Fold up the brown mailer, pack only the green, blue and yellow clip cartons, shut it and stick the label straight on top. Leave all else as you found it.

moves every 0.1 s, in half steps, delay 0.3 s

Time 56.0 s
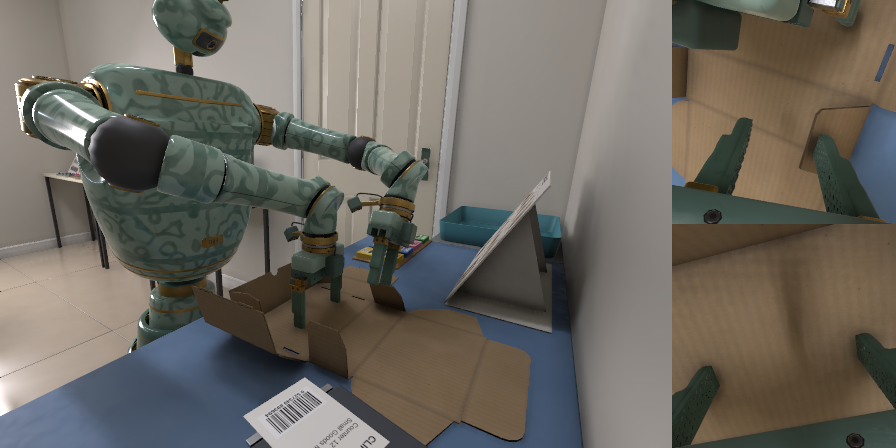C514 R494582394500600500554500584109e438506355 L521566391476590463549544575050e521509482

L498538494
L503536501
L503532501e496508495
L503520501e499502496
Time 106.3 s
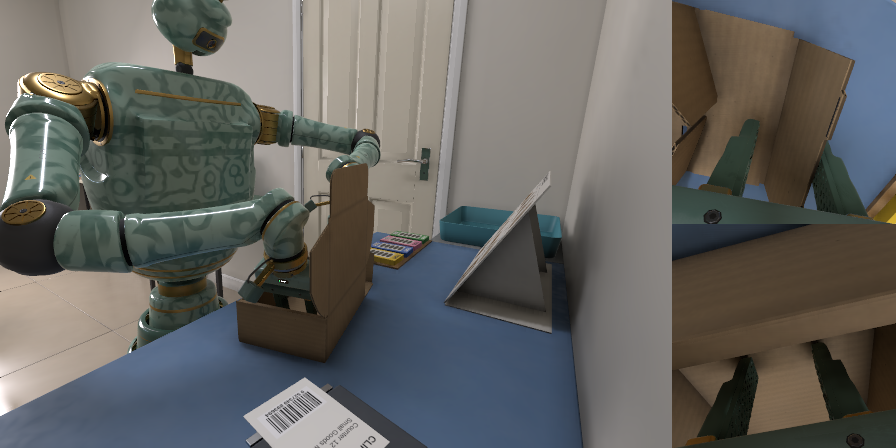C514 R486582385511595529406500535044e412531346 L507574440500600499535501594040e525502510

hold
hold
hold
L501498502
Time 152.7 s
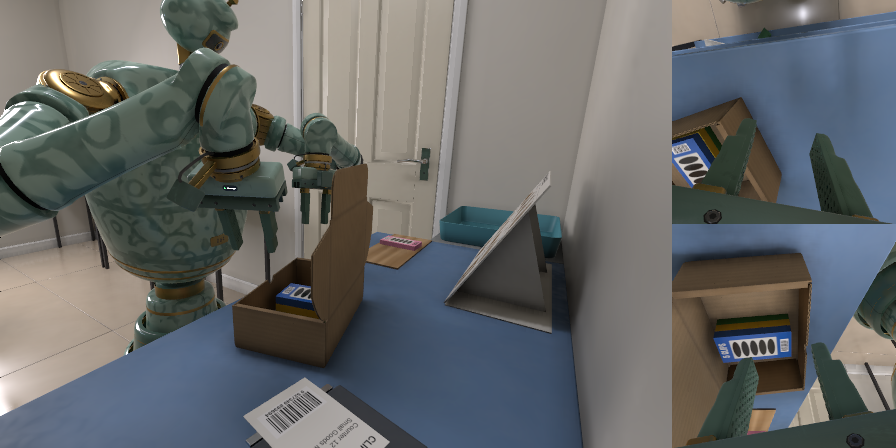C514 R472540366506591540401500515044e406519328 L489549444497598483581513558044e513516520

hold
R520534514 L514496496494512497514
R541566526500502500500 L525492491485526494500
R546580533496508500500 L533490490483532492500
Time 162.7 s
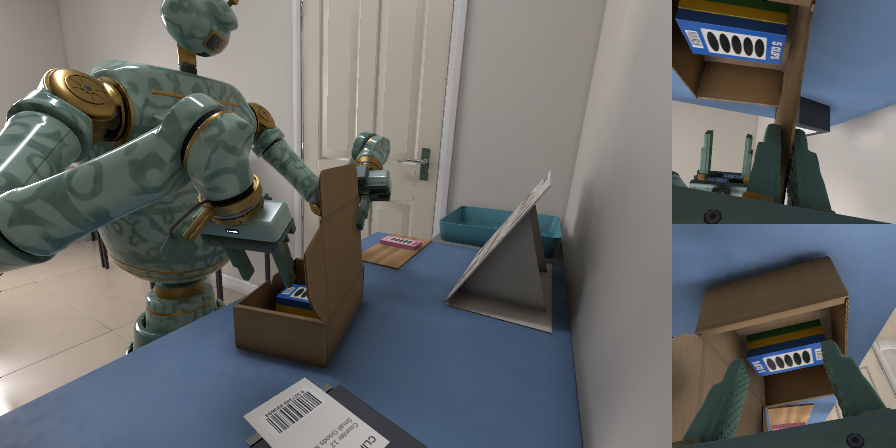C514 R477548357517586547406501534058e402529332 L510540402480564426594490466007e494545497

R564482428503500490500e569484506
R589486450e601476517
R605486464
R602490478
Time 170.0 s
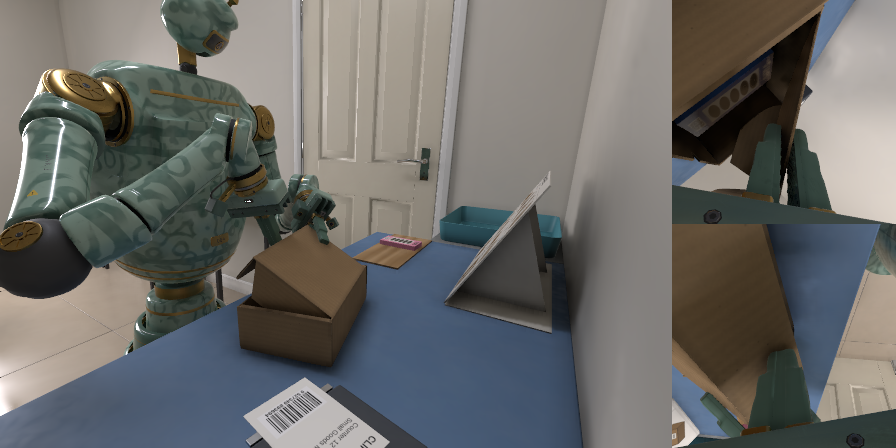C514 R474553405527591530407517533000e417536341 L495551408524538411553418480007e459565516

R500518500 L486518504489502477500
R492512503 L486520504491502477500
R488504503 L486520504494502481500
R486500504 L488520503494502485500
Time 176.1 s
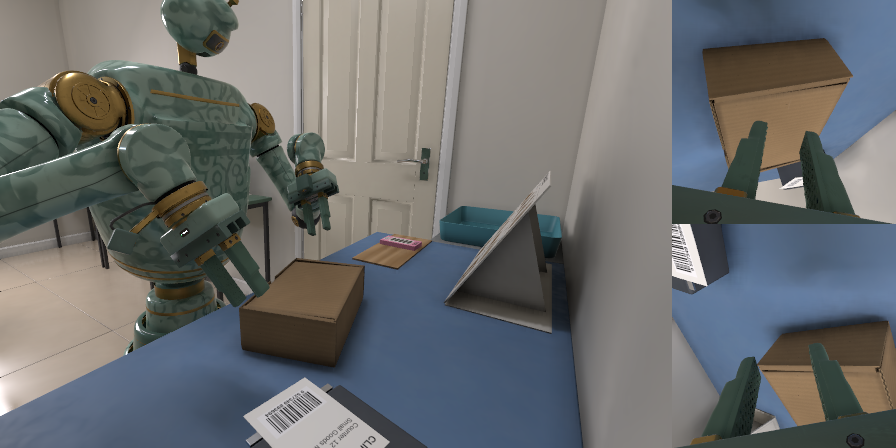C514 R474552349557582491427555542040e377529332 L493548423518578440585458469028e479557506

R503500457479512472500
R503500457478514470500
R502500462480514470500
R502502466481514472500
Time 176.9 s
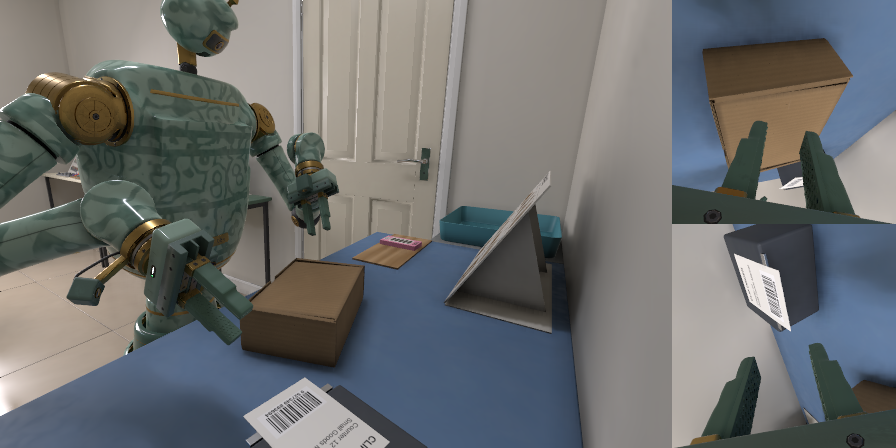C514 R475552332579547461463588531040e361542348 L493548423518578440585458469028e479557506

R516550480500500498500
R505520493
hold
hold
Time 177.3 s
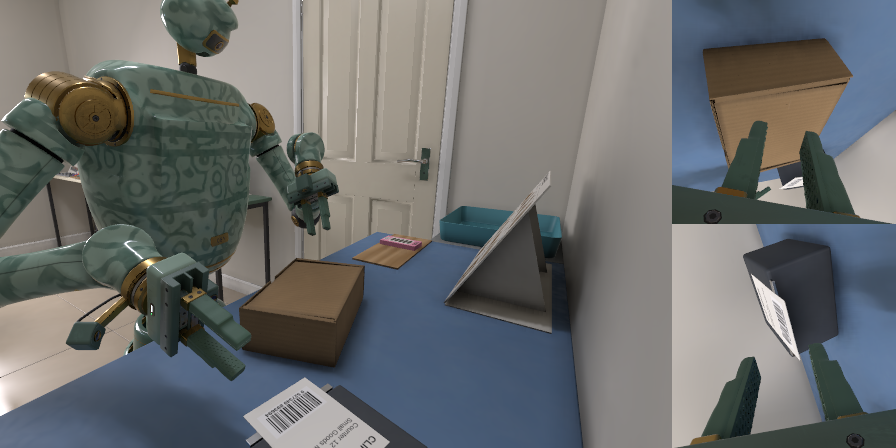C514 R477559325582533453476594524040e361549357 L493548423518578440585458470028e479557506

R525506487
R547510472
R551506470
R540500477500500500460
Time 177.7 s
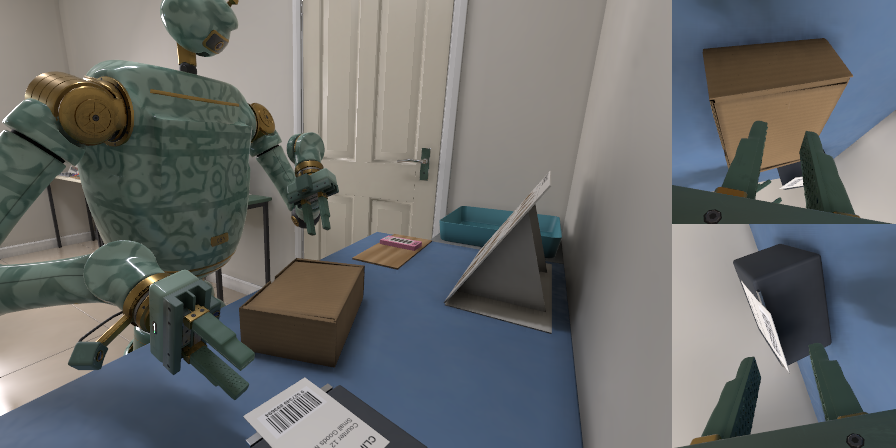C514 R478562324582533453476594524040e361549357 L493548423518578440585457470028e479557506

R523490487
R507486495
R500496500
hold
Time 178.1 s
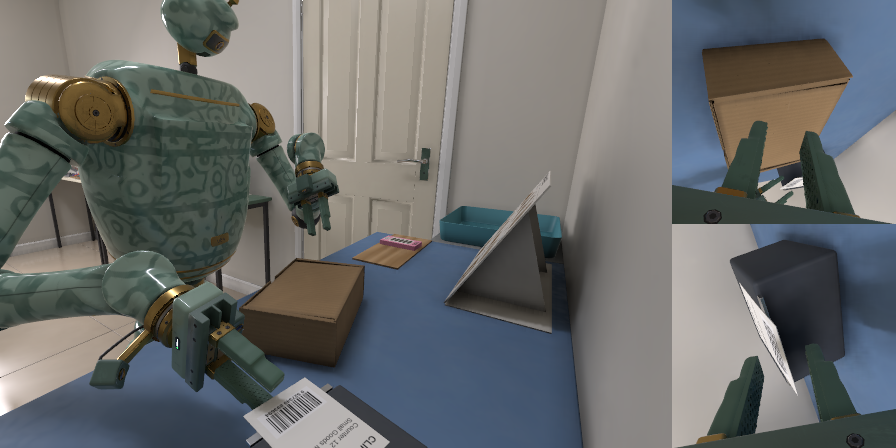C514 R487563319582533453476594524019e371551354 L493548423518578440585458470028e479557506

hold
R499470506 L493502493509496511500
R500442518 L486506483518494520500
R507426547502498498500 L484506480523492524500
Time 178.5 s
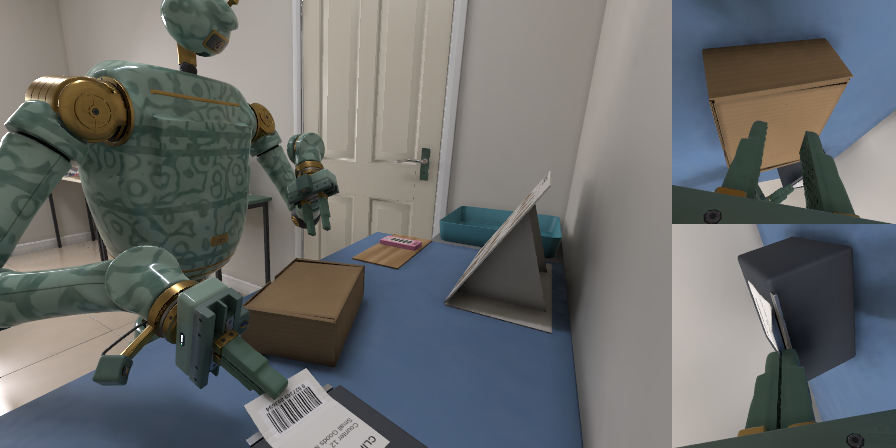C514 R488562318582533453476594524000e372550352 L493548423518578440585458469028e479557506

R512430571500494498500 L482508482523492524500e559452467
R504454588500482500500 L484508482523494524500e563444473
R487476594500470500500 L484508480523494526500
R471490602500464500500 L482506480521492526500
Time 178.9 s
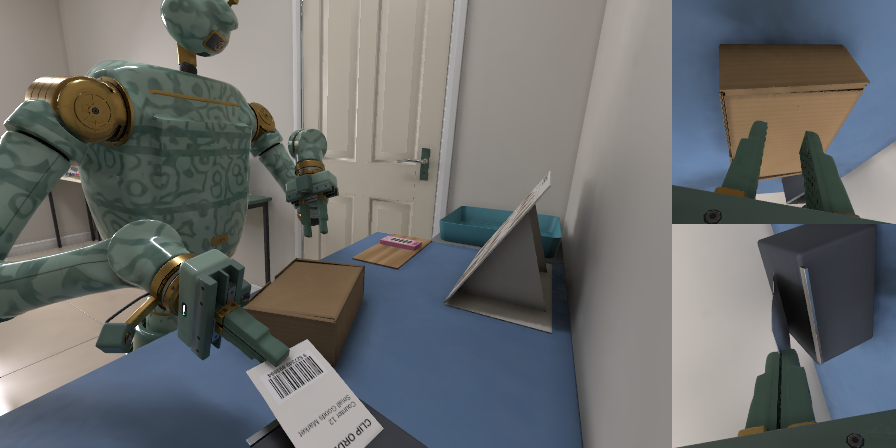C514 R489552322582533453476594524000e373549351 L491549420510586450590471469028e486552500

R468494610500462500500 L484504482521492524500
R469496614500462500500 L491502491514496515500
R472496610500462500500
R487498602500464498500
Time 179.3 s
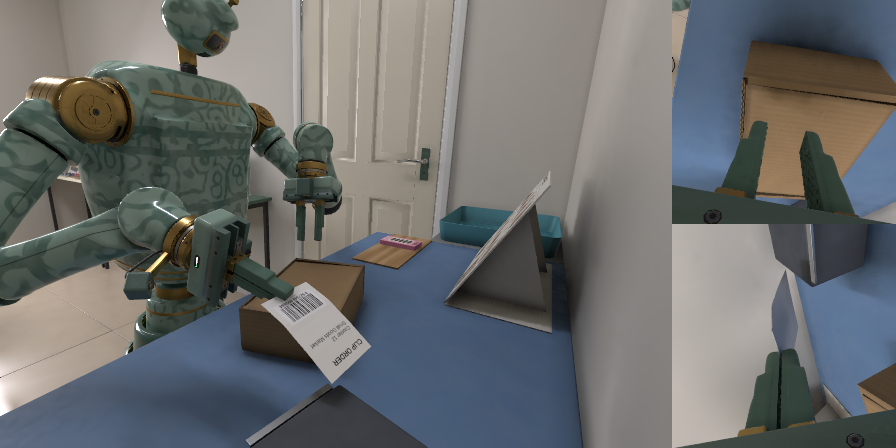C514 R487546341589533468472594520000e369547349 L487551416497594465595492471028e497542494

R508502592500470498500e516508500
R525512594500482500500e540546534
R525522600e546570565
R502534584e510556567
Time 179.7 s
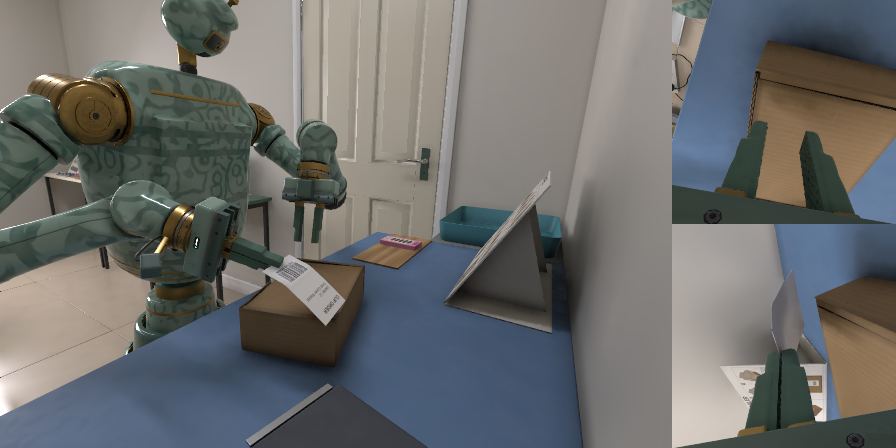C514 R482545364594533492468594512000e363542347 L486552414492595471596500472028e499538492

R474546553500498500500e466524552
R467554526
R475554511
R486536504 L500500500
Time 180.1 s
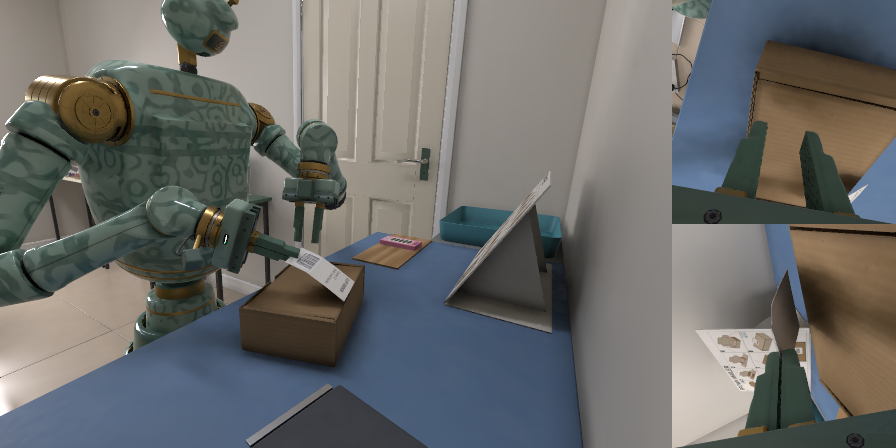C514 R485550383594533499467594509000e369553358 L486552415491595471596500472028e499538492

hold
hold
hold
hold
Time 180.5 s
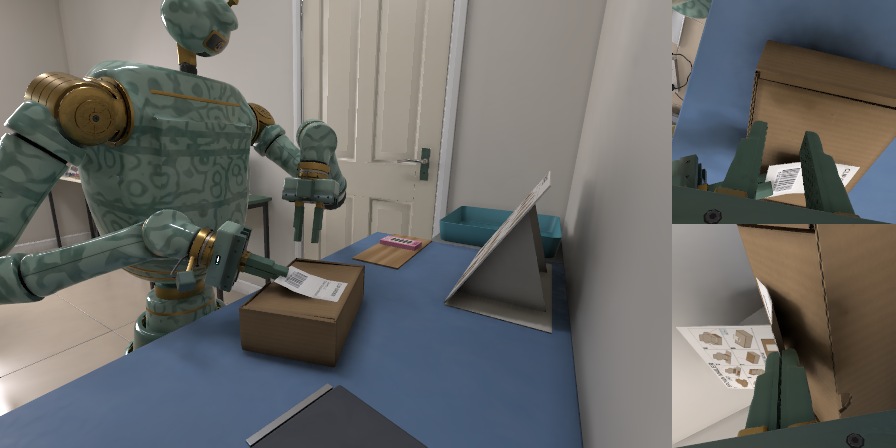C514 R480560387594533500467594509000e361553363 L486552414492595471596500472028e499538492

hold
hold
L498500502
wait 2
L500500500
L501502494
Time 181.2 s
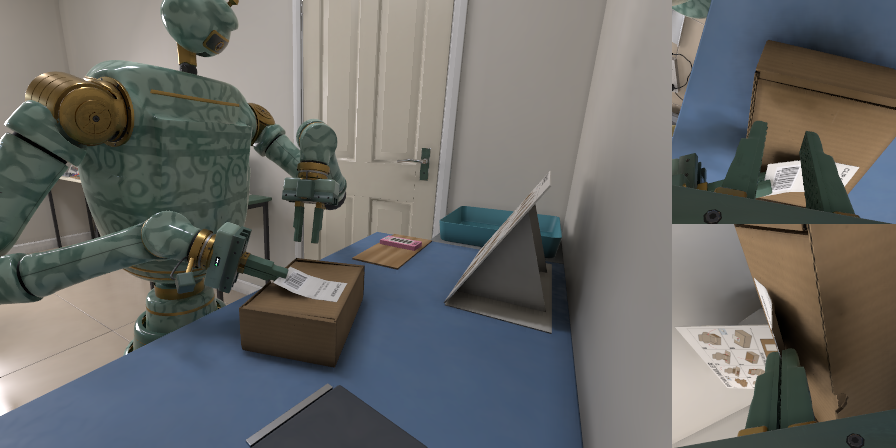C514 R480560387594533500467594509000e361553363 L486552414492595471596500472028e499538492

L510508463
L518514429e469508437
R500500500 L522516413e459508422
L522518409
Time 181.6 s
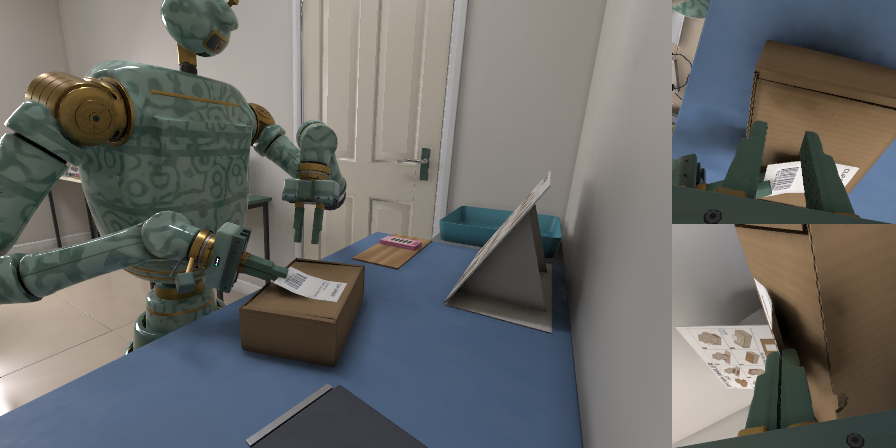C514 R480560387594533500467594509000e361553363 L486552413492595471596500472028e498538491

L522518409
L522520413
L517530434
L511540458
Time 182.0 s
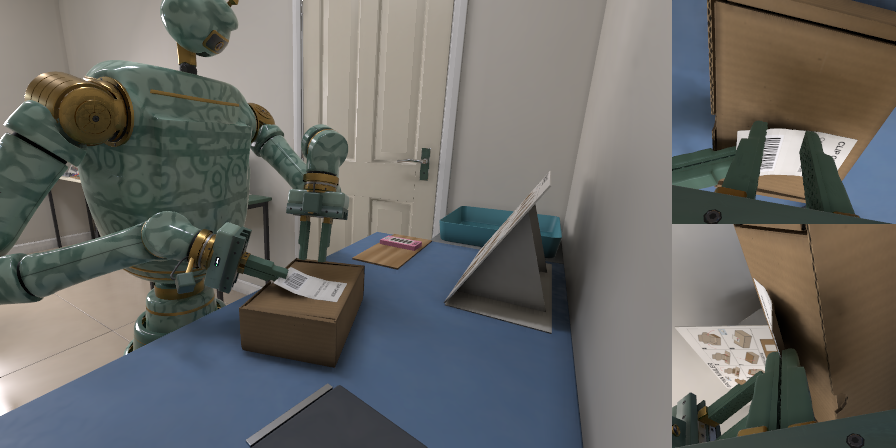C514 R480560386594533500467594509000e361553363 L491556395491595471596501472028e491539477

L508538481
R500494504502500498514 L503530494
L502528498
hold
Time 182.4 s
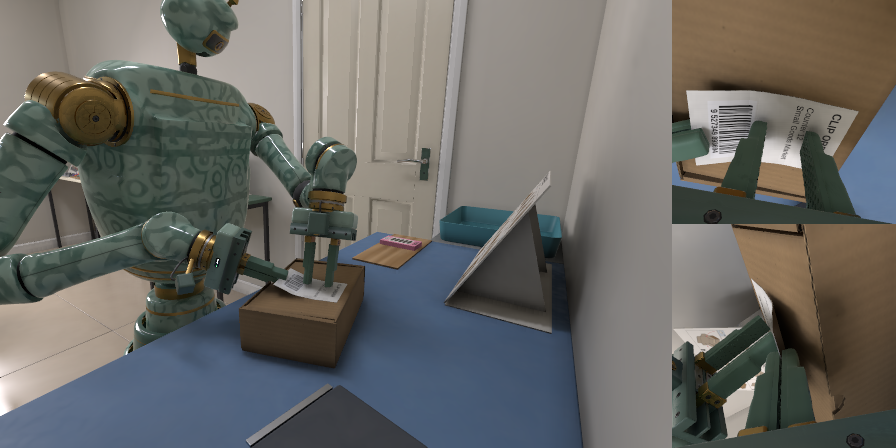C514 R480561386594534499466594509000e361553363 L494562383491595471596501472029e486536466

hold
R500498496
R488492485
R475484473
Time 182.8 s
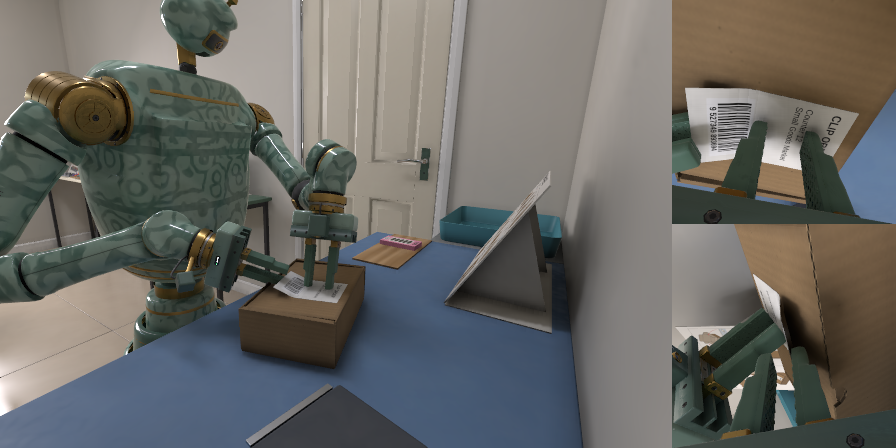C514 R480560387594533500467594510014e361553364 L494563383491595470596500472028e485536465

R478478448
R485474425500500500509 L498522498
R486474415 L486504502
R482472415500500500523 L468486506
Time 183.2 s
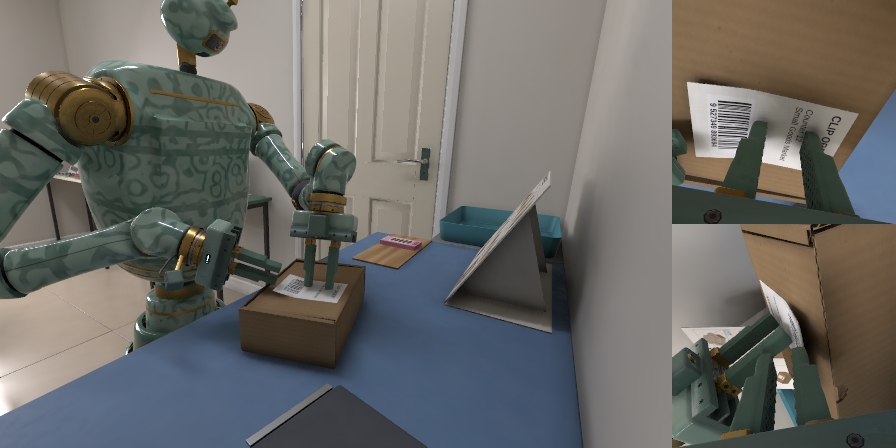C514 R476557383594533500467594510014e358550361 L494563383492595470596499472028e485537465

R496472412 L455492511
R514474408498500500523 L453510515
R525478403 L471526511
R526480408 L488526503e485518506
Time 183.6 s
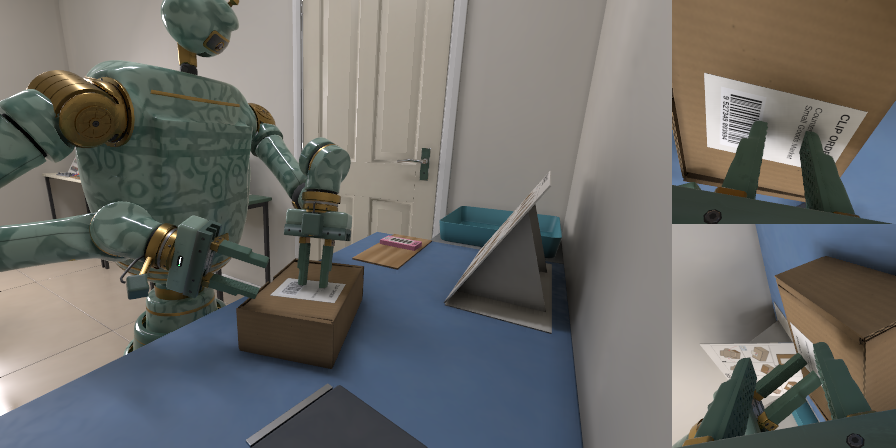C514 R473552366594533501467594510046e352535347 L490561383492595471596500472028e485538466

R516486442 L496524502
R505494477 L496518504
L500488514
L501452530503500506509
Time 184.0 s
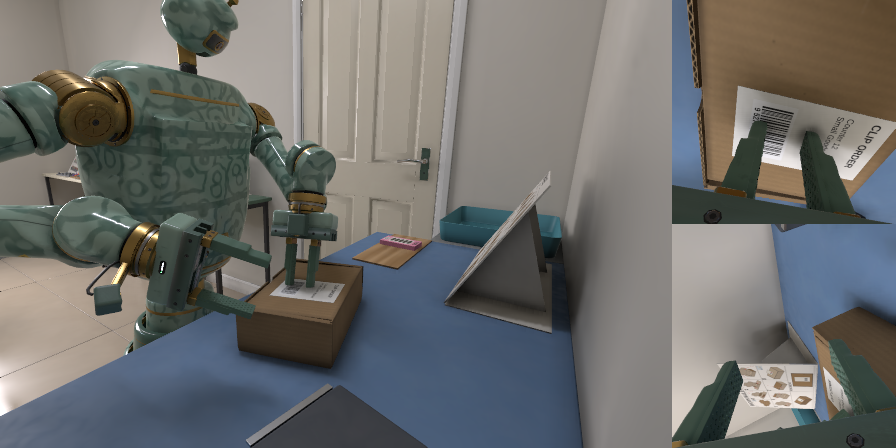C514 R478547347594533500467594509070e355519335 L485563385493595469596498472029e483541468

R500498502 L502432550
L498438569500500502520
L495454583e570470568
L494462591502500500511
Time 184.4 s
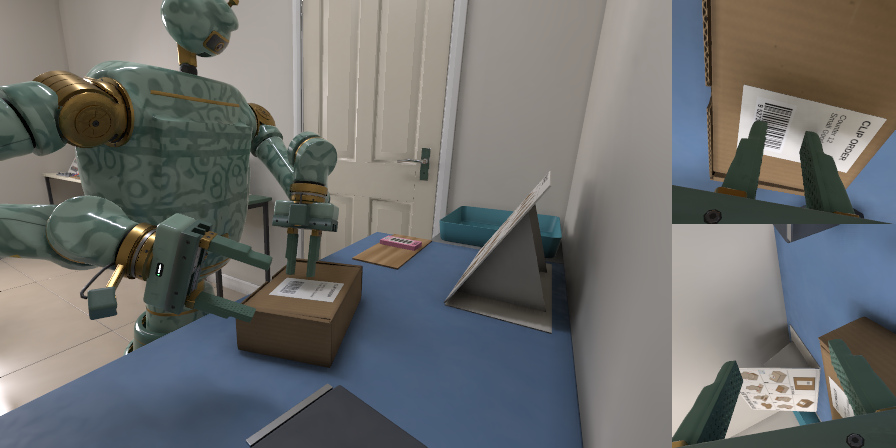C514 R478547346594533500467594509070e356518333 L486557389492595470596500472038e485540469

L493468595
L491470594502502502511
L490470592
L492470587e532472573
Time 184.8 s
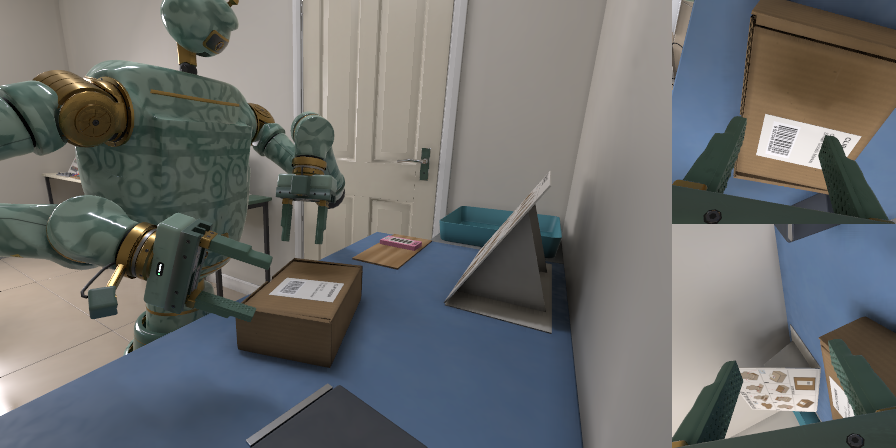C514 R478547346594533500467594509070e356518334 L484548407493595469596499473059e497535482

L494480557
hold
hold
L500500500
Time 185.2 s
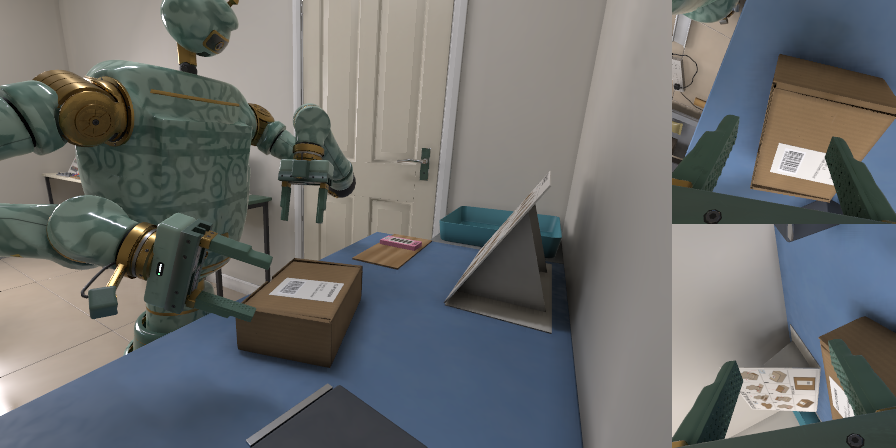C514 R478547346594533500467594509070e356518334 L483542425492595470596499472070e506530498

hold
hold
hold
hold
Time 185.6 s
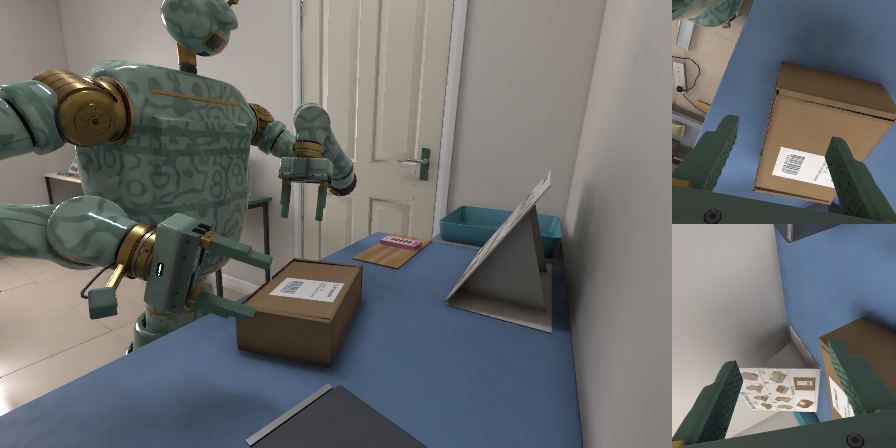C514 R478547346594533500467594509070e356518334 L483542426491595470596500472070e507529500

hold
hold
hold
hold
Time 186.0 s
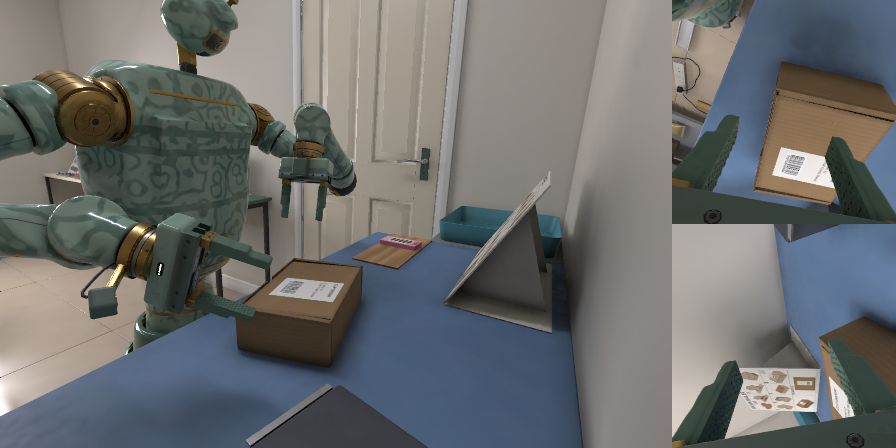C514 R478547346594533500467594509070e356518334 L483542426491595471596500472070e507529500

hold
hold
hold
hold
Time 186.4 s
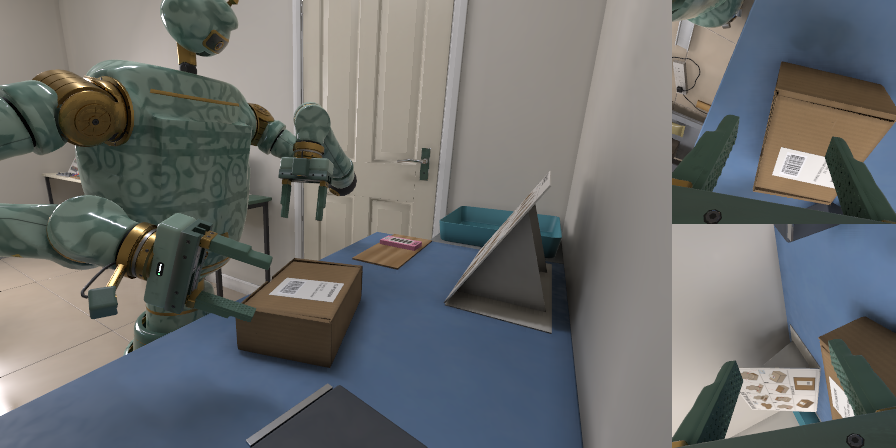C514 R478547346594533500467594509070e356518334 L483542426491595471596500472070e507529500

done
